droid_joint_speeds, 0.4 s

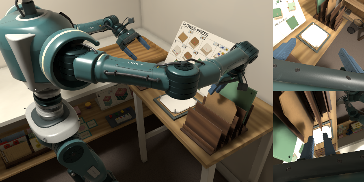R joints 82 59 -88 62 -67 87 105, 508 -405 213, -7 40 -91, -96 21 17, 23. L joints 52 36 -58 112 -109 55 -10, 461 -8 258, 25 -75 -62, -95 -32 -1, 110. Torso joints 488. Base. Camera -162 -832 793, 46 66 -60, 78 -62 -9

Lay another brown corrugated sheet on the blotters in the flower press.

[0.18, -0.58, -0.27, -0.55, -0.64, 0.23, -0.24, 0.79, 0.00, 0.00, 0.00, 0.00, 0.00, 0.00, 0.01, 0.00, 0.000, 0.000, 0.000, 0.000]
